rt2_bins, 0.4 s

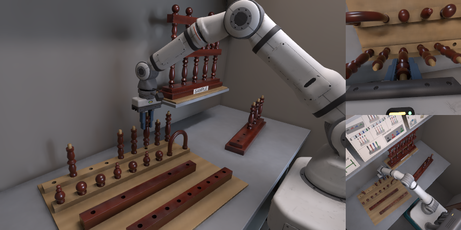R 689 124 134, 0 0 -100, 13 99 0, 24. Base. Camera 94 684 494, 59 -72 -36, -76 -65 6

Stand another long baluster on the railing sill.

0 128 128 170 128 128 128 255 128 128 128
